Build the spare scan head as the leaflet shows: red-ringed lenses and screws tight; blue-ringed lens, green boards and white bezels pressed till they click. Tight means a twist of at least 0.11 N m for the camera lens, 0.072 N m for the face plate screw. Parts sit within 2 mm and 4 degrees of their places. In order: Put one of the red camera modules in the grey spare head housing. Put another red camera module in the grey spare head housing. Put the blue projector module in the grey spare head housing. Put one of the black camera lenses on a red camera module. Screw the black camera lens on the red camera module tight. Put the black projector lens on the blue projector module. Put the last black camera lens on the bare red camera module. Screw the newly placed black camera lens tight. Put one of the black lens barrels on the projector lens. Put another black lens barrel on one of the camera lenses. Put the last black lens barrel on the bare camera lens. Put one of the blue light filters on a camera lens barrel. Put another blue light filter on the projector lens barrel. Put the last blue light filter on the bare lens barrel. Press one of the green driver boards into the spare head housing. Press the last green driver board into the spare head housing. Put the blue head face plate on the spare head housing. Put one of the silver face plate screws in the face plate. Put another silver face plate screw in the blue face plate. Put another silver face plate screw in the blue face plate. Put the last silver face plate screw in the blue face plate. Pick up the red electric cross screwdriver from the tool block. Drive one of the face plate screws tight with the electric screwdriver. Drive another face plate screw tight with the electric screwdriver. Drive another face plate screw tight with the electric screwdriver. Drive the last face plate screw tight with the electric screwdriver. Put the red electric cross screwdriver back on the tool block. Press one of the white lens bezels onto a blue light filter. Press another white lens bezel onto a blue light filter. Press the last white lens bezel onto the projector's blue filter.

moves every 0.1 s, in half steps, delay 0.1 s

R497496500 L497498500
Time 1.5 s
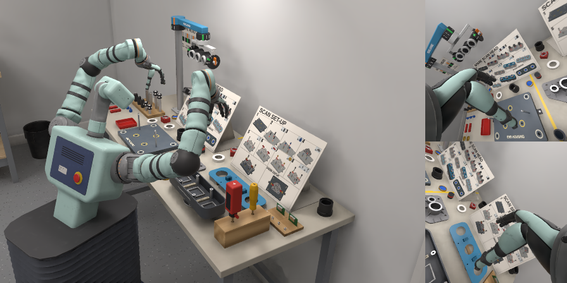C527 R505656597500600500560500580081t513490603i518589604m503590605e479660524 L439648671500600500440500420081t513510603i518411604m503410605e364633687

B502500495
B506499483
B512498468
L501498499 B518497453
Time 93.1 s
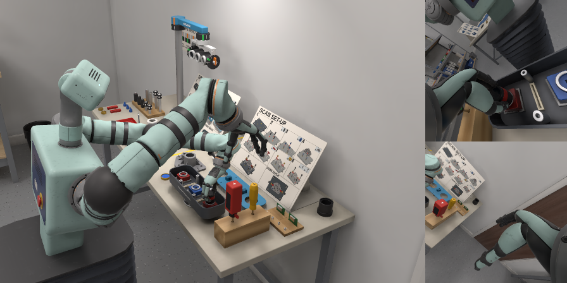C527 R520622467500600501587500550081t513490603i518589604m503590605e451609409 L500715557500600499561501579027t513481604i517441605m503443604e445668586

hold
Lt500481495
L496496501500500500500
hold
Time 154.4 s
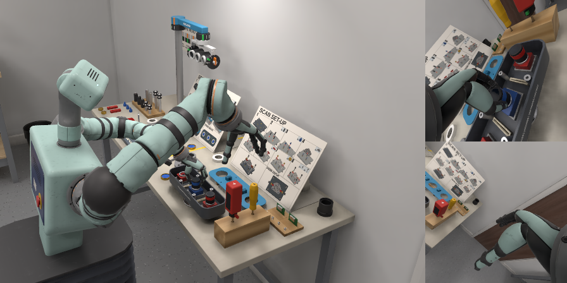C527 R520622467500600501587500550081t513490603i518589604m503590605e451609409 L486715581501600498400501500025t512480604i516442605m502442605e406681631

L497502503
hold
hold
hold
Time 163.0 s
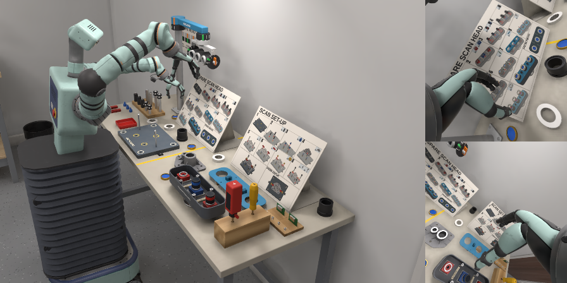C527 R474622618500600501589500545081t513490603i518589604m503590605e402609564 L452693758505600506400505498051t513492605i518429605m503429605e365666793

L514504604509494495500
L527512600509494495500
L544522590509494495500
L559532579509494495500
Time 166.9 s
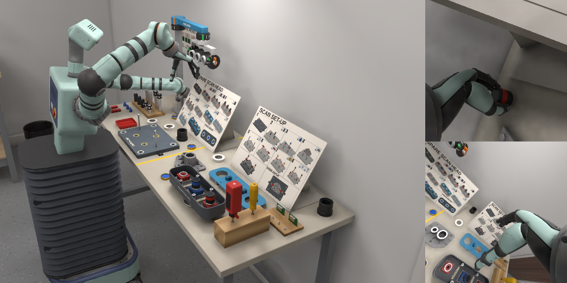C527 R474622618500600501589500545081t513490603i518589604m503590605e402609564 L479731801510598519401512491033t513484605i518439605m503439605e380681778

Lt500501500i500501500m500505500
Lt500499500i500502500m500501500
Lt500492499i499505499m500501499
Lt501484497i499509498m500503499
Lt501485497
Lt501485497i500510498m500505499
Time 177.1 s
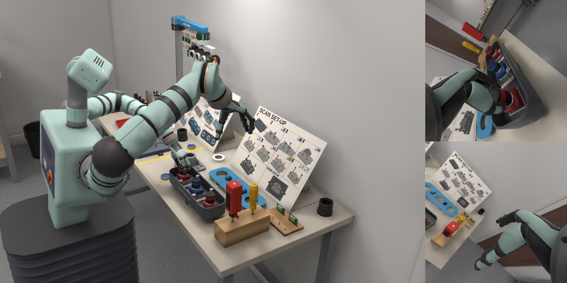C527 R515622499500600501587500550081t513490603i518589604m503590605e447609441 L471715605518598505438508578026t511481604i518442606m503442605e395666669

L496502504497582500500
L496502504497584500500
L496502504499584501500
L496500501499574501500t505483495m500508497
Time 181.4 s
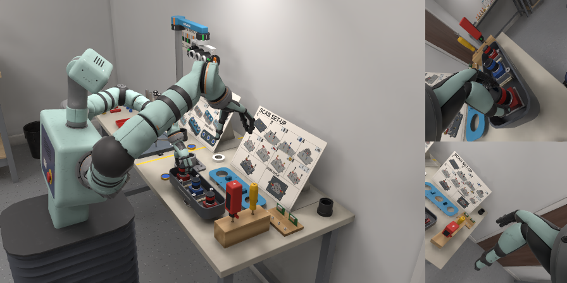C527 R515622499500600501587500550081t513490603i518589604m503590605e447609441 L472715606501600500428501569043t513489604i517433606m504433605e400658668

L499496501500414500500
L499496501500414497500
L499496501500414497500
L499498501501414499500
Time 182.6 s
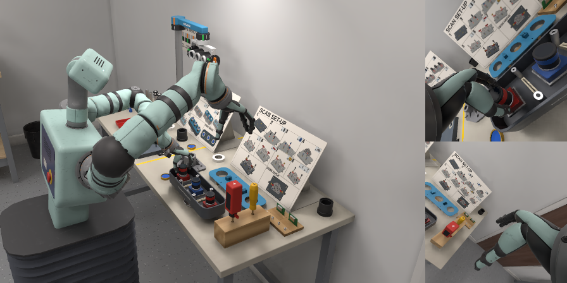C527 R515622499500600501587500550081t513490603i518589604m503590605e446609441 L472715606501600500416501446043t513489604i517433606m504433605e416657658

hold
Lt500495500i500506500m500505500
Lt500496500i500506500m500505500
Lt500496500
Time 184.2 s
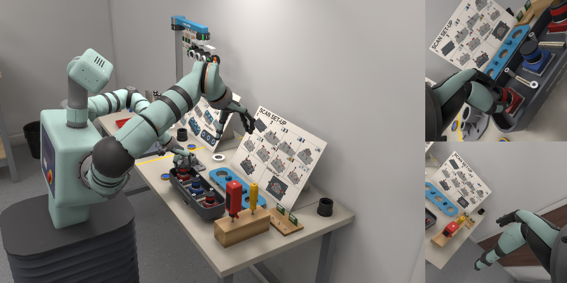C527 R515622499500600501587500550081t513490603i518589604m503590605e447609441 L472715606499600500402499479027t514481604i518441605m503442605e409659663

L494496500499602499500t500490498i499509498
L497496500497602500500t500492498i499508498m501502499
L499496501497600500500
L499496501499600499500
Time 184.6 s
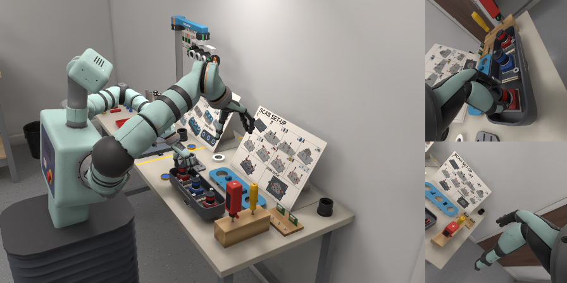C527 R515622499500600501587500550081t513490603i518589604m503590605e446609441 L472715606499600501416498554027t513481604i518441606m503442605e400657668

L499496501497600500500t500489498i500510498m500503500
L497494500499600501500t500486497i500511497m500504499
L497496500499600501500t500484496i500512497
L497496500499600501500t500485497
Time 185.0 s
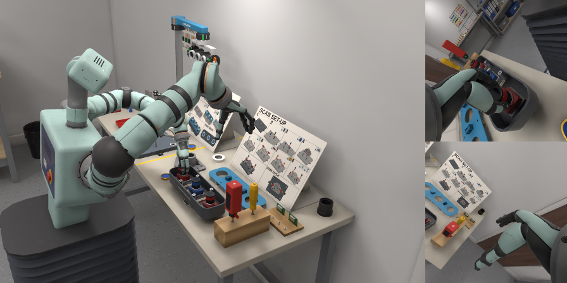C527 R515622499500600501587500550081t513490603i518589604m503590605e447609441 L472715606500600501476499597027t514481604i518441606m503442605e406662665

L497496500500602500500t500487497i499511497
L497496500500594500500t501488497i499510497
L497496500501580501500t501489497m500503499
L497494500503554500500i499508498
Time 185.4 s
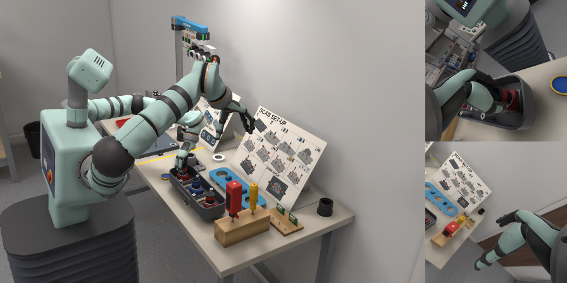C527 R515622499500600501587500550081t513490603i518589604m503590605e446609441 L472715606500600500549500587027t513481604i518442605m503442605e420664654

L497494500501524499500t500488497i499509498
Lt501484496i499511497m501504499
Lt501482496i500513497
hold
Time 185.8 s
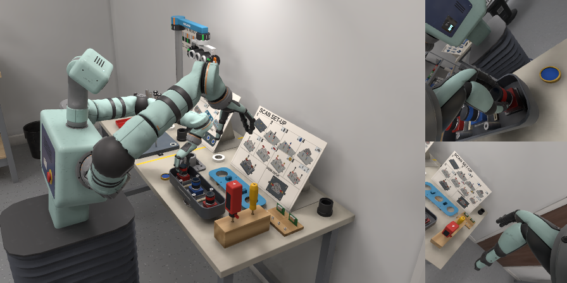C527 R515622499500600501587500550081t513490603i518589604m503590605e446609441 L472715606501600500569499573027t513482604i517441605m503442605e424663650

hold
Lt500488497i499509498m500503499
Lt500497499i499503499m500501499
Lt500501500i500499500m500499500
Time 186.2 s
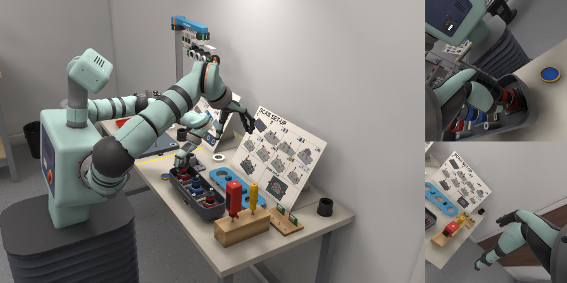C527 R515622499500600501587500550081t513490603i518589604m503590605e446609441 L472715606501600500569499573027t513481604i518441606m504442605e424663650

Lt500501500i500499500m500499500
Lt500501500i500498500m500498500
Lt500502500i500498500m500497500
Lt500506500i500493500m500493500
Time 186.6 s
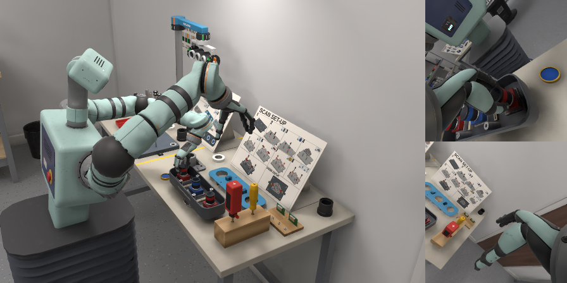C527 R515622499500600501587500550081t513490603i518589604m503590605e446609441 L472715606501600500569499573031t513483604i518440606m504441605e424663650

Lt500506500m500493500
Lt500504500
Lt500501500
hold
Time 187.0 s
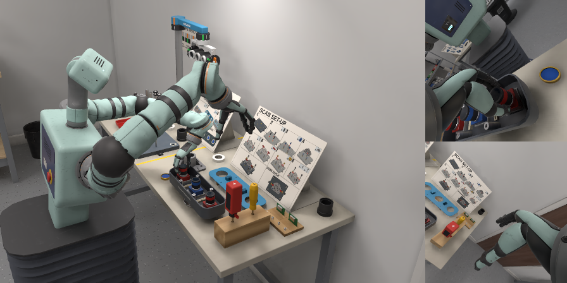C527 R515622499500600501587500550081t513490603i518589604m503590605e446609441 L472715606501600500569499573043t513489604i518433606m504433605e424663650

hold
L497498500500492500500
L499498501499462501500
L499496501499432501500
L497496500500412500500e447500549
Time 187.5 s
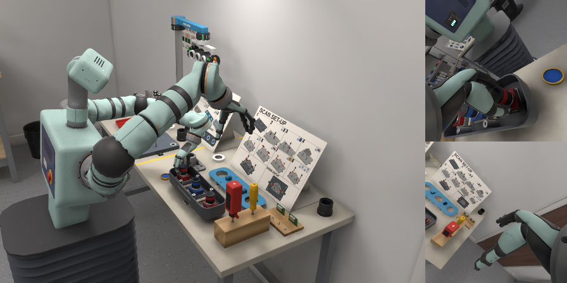C527 R515622499500600501587500550081t513490603i518589604m503590605e446609441 L472715606500600500558500581043t513489604i518433606m504433605e422664652

L497496500500402500500
L497496500499400499500
L497498500499400499500
L499498501499400499500
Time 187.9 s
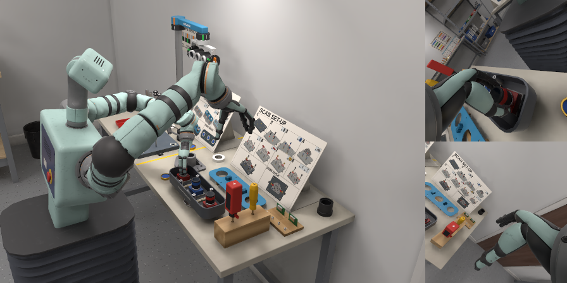C527 R515622499500600501587500550081t513490603i518589604m503590605e446609441 L472715606499600501491499600043t513489604i518433606m504433605e409663663

L499496501499400499500
L496496498499404499500
L494496497499404499500
L496496498499402499500
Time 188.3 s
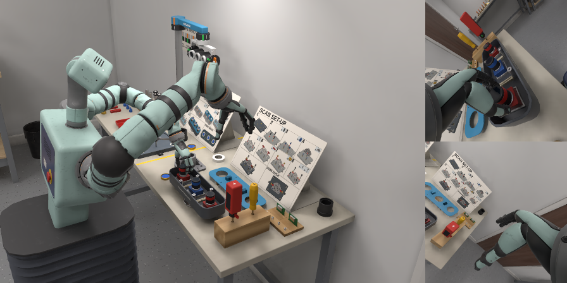C527 R515622499500600501587500550081t513490603i518589604m503590605e447609441 L472715606499600501425499566043t513489604i518433606m504433605e401655668

L500496500500400497500
L500496500500400497500
L500496500500402497500
L500496500501412499500
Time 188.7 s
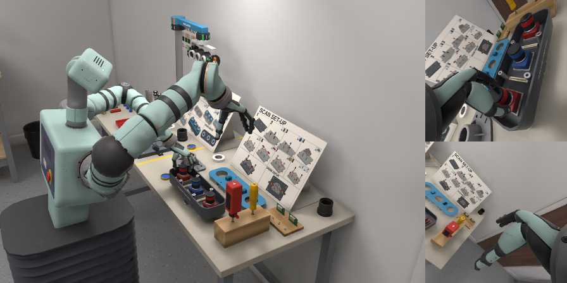C527 R515622499500600501587500550081t513490603i518589604m503590605e447609441 L472715606499600499400499496043t513489604i518433606m504433605e406656665

L499496499504428499500
L497496500504458499500
hold
hold
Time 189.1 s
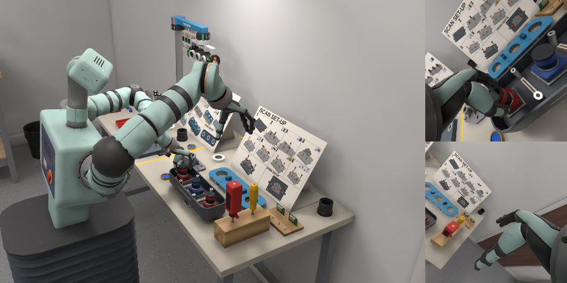C527 R516622499500600501587500550081t513490603i518589604m503590605e447609441 L472715606501600499415500447043t513489604i518433606m504433605e416655658

hold
hold
hold
Lt500494500i500505500m500505500
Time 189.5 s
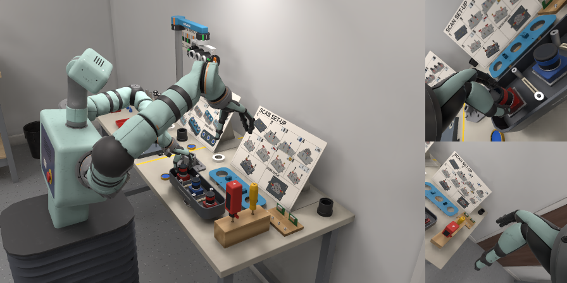C527 R515622499500600501587500550081t513490603i518589604m503590605e447609441 L472715606501600500416500446043t513489604i518433606m504433605e417655658

hold
Li500506500m500505500
Lt500496500i500506500m500505500
Lt500496500m500505500
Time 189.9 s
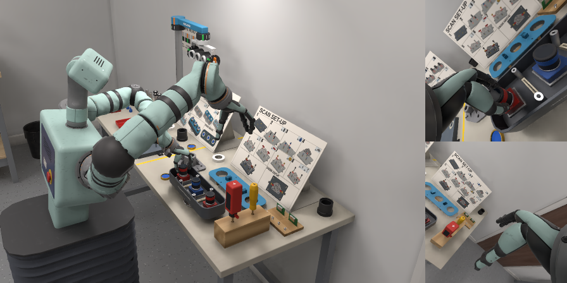C527 R515622499500600501587500550081t513490603i518589604m503590605e447609441 L472715606500600500416500446034t513484605i518437606m504437605e417655658

Lt500499500i500502499m499500500
Lt500491498i500506498m500500499
Lt501484496i499511497m500503499
Lt501480494i499513496m500505498
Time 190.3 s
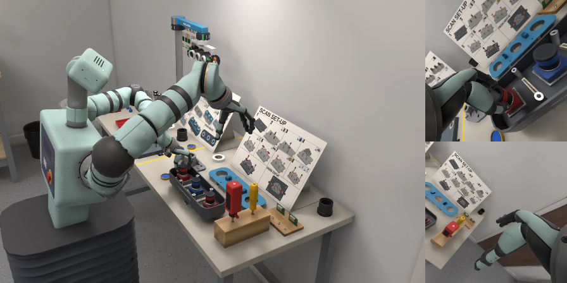C527 R515622499500600501587500550081t513490603i518589604m503590605e447609441 L472715606500600500416500446030t513483605i518441605m503440605e417655658

Lm500504499
Lt502481495i500515496m500506499
hold
L497496500500518500500
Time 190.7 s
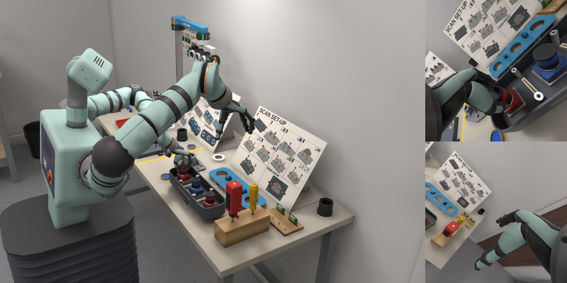C527 R515622499500600501587500550081t513490603i518589604m503590605e447609441 L472715606500600500416500446027t513481604i518441605m503441604e417655658

L497498500499550501500e463508528
L497498500499576501500
L497498500500592500500
L497498500500600500500t502482496i499513497m500503499
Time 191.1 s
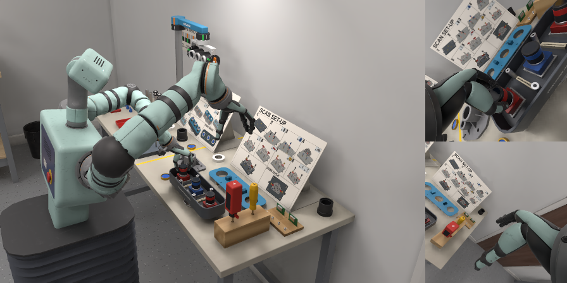C527 R515622499500600501587500550081t513490603i518589604m503590605e447609441 L472715606499600500403499477027t513481604i518441605m503442605e410656663

L496498498499602501500t502483496i499512497
L496498498497602500500
L497498500497600500500t501485496i499511497
L499498501497598500500t502486497m501503499
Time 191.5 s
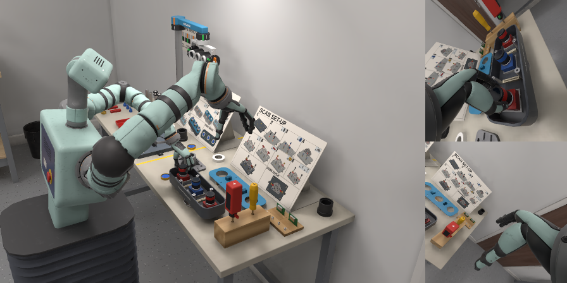C527 R515622499500600501587500550081t513490603i518589604m503590605e447609441 L472715606499600501415498552027t513481604i518441605m503442605e401654668

L500498500497600500500t501487497
L497498500497602500500
L497498500499600501500t500486497
L497498500500600500500t501485496i500512497
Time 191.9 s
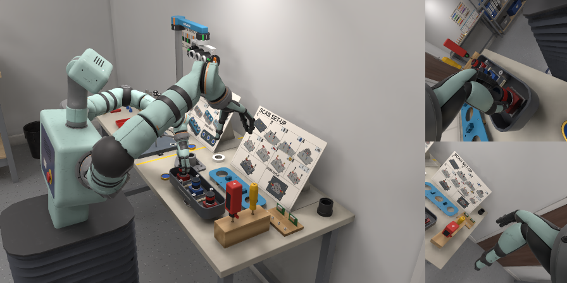C527 R515622499500600501587500550081t513490603i518589604m503590605e447609441 L472715606500600501474500597027t513481604i518441605m503442605e406660665

L497498500500600500500t501484496m500504499
L497498500501594501500
L497498500501582501500
L496498501503556500500
